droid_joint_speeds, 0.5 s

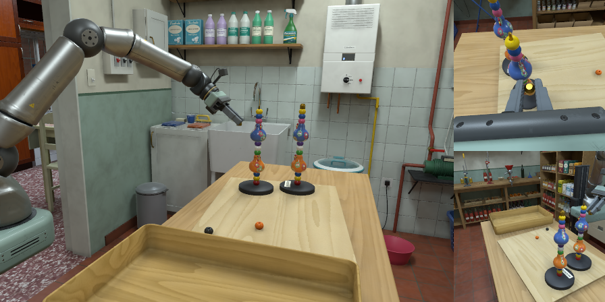R joints 36 33 7 78 -59 52 -94, 550 -478 259, 4 -76 -64, -100 -6 0, 17. Torso joints 508. Camera -515 -803 406, 92 32 -22, 33 -94 2

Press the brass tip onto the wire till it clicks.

[0.18, 0.15, 0.16, -0.75, 0.29, 0.19, -0.79, 1.00, 0.000]
